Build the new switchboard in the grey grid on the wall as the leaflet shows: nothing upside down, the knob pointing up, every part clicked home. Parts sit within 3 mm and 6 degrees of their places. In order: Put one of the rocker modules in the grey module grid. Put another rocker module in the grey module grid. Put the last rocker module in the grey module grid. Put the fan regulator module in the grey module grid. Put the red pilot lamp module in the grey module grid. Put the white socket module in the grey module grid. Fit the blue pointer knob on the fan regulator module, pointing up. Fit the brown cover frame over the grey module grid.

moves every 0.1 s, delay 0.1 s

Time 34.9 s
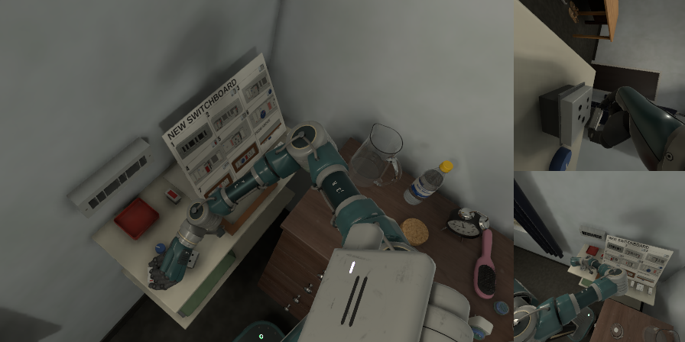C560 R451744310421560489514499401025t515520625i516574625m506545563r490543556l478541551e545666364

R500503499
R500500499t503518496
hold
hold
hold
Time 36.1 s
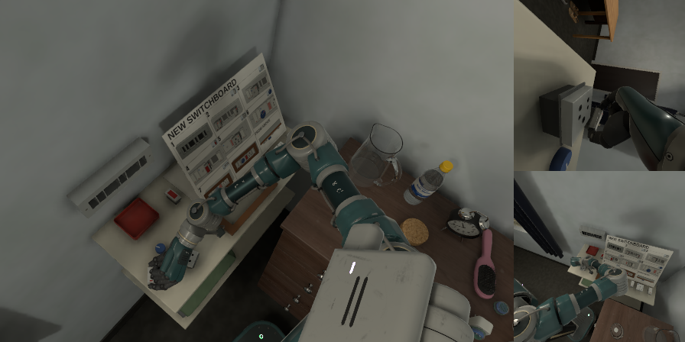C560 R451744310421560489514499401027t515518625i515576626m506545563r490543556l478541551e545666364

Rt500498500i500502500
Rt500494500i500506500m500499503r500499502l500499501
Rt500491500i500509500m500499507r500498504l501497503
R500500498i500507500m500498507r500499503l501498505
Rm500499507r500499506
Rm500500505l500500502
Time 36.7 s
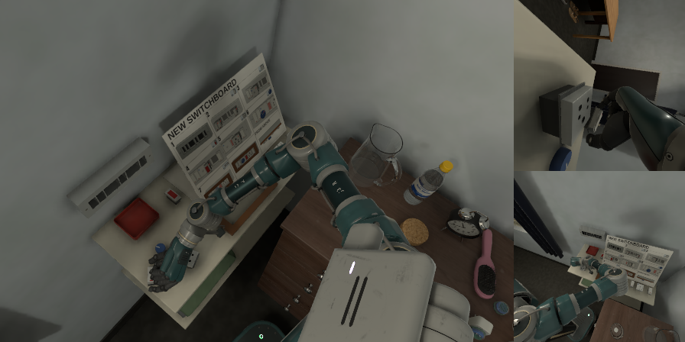C560 R451744310421560489514499401040t515510625i515584626m506544569r490541559l479539554e545666364

Rr500499505l500501503
R500499498r500500502
R500497499r500500502l500500503
R501494499
R503491498500504498500
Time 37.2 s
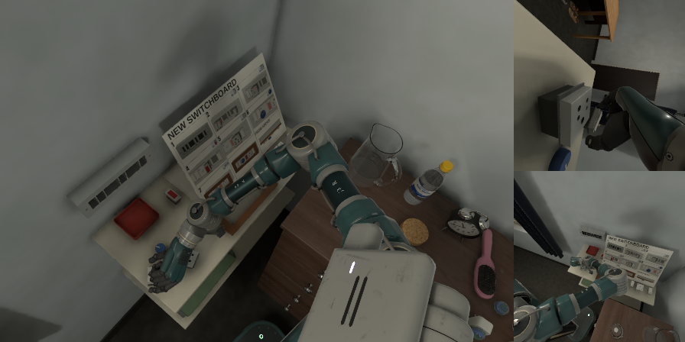C560 R451744310421560489514499401042t515508625i515585626m506544574r490541565l479540558e545666365

R504488497500509496500
R503486497500513495500
R502487497500516493500
R501490497500518493500
R500492496499518493500
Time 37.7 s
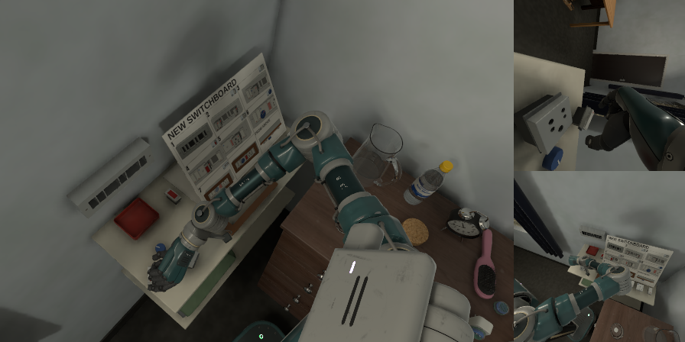C560 R453738310425566503496499400042t515508625i515585626m506544574r490541566l478539559e545658366

R499494497498518493500
R498496497498518493500
R497498497498518493500
R496499497498518494500
R496498497497518494500
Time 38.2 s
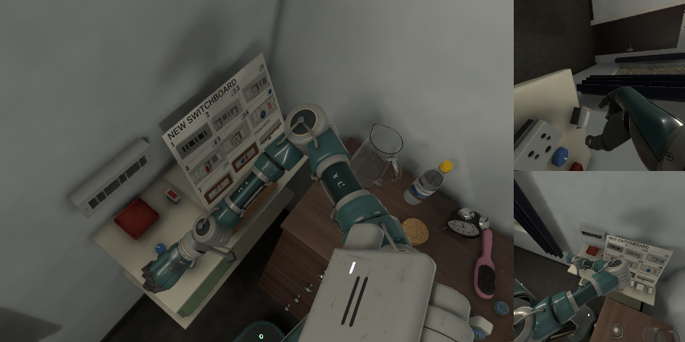C560 R453736310440576524462499407042t515508625i515585626m506544574r490541566l478539559e541653366

R496499497496518494500
R496499498496518494500
R496499498496518495500
R496499498496518495500
R497499498495518495500
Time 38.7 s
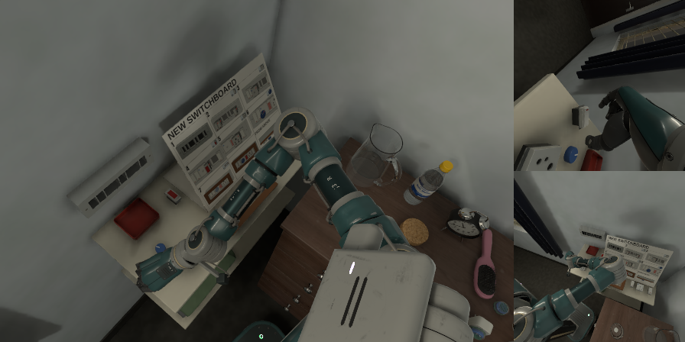C560 R451736310459584536434499425042t515508625i515585626m506544574r490541566l478539559e535654364

R497499498494518496500
R497499498494518496500e491506495
R498500499495518496500
R498499499495518497500
R499499499494518498500
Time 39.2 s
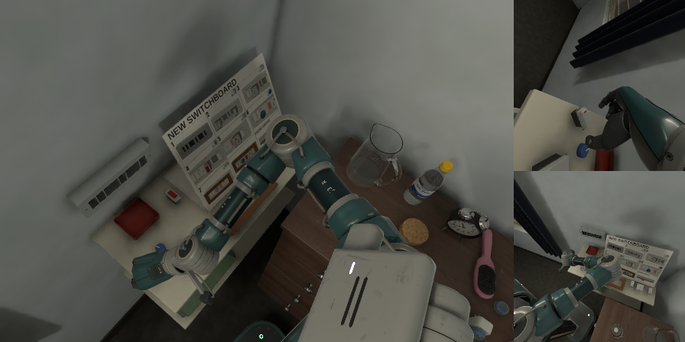C560 R450736310479590538413500451042t515508625i515585626m506544574r490541566l478539559e531658361

R499499499493518498500
R499500500493518498500e496508496
R498500499493517498500
R498499499494517499500
R499499499494518500500
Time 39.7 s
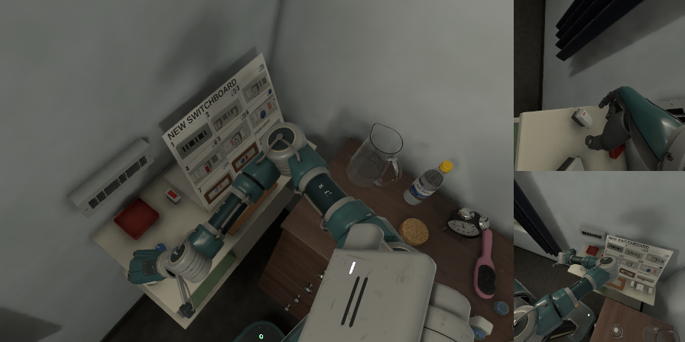C560 R450736310495595530401500483042t515508625i515585626m506544574r490541566l478539559e529663359

R500500500493518500500
R500500500493518500500e499509497
R500500500494518501500
R499500500494518502500
R499499500493518502500
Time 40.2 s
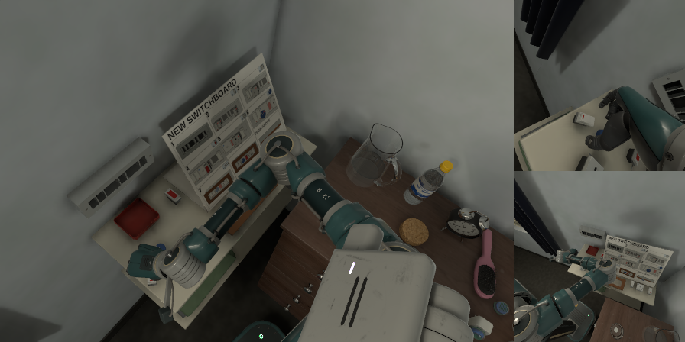C560 R450736310503598518401500517042t515508625i515585626m506544574r490541566l478539559e529669357

R500500499493518502500
R501500499494518503500e500510496
R500500500495518503500
R500500499495518503500
R500500499495518503500
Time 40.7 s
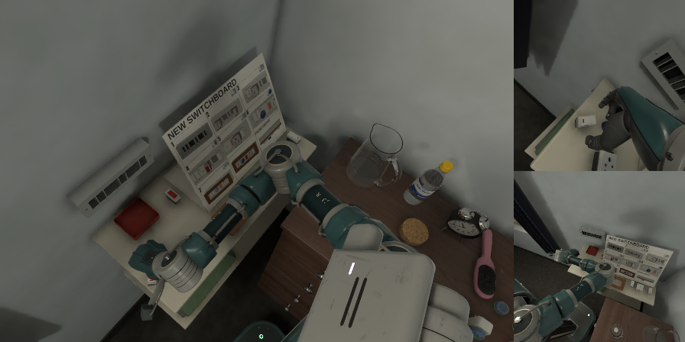C560 R450736310502600504413500549042t515508625i515585626m506544574r490541566l478539559e529676355

R501500499498518502500
R500500499500519501500e489508490
R500501498500519500500
R500501498500519499500
R500502498500519499500
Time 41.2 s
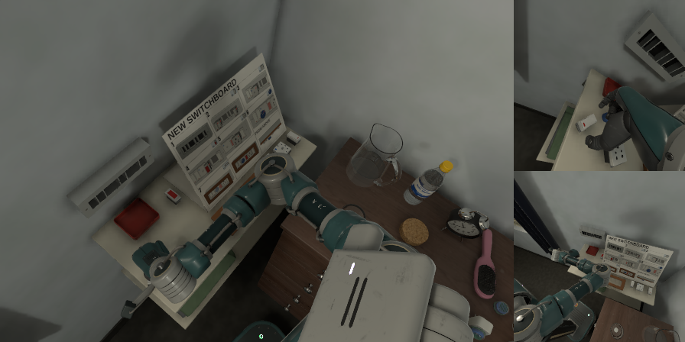C560 R450736310499600500434500576042t515508625i515585626m506544574r490541566l478539559e526681350

R500504499501520500500
R500504499501520500500
R500504498501519500500e489508486
R500503498500519500500e489507486
R501503498500517499500
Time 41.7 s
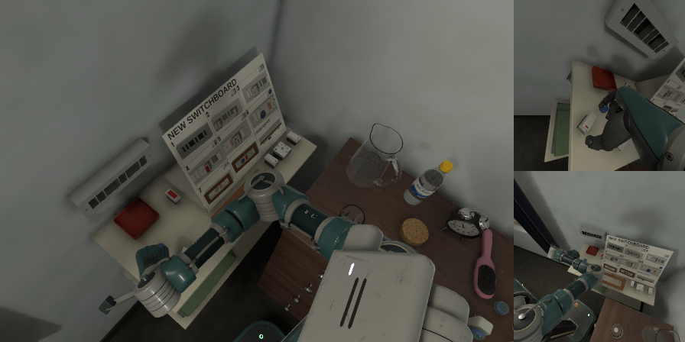C560 R450738310499600500466500594042t515508625i515585626m506544574r490541566l478539559e521687343

R501503498500512499500
R500502499501507500500
hold
R500500499500501500500
hold
